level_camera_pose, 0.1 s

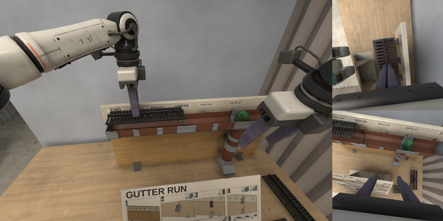R 244 263 257, -4 94 34, 99 0 10, 70. L -107 265 397, 1 100 0, -12 0 99, 3. Base. Camera 658, 0 54 84, 100 0 0
R561566314496594534599500510070 L473566349501600500488500599003 B500500500

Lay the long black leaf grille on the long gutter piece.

L473567349501600500488500599000
